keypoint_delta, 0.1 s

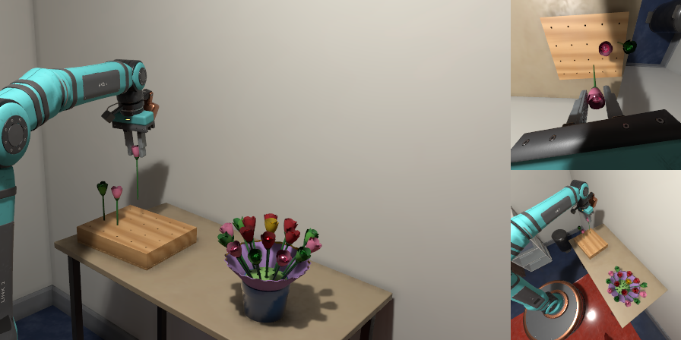R -313 465 1487, 7 99 13, -93 2 38, 28. Base. Camera 735, 2 32 95, 100 -6 0

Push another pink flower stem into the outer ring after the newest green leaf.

R563485474500498478508503474 B500500500
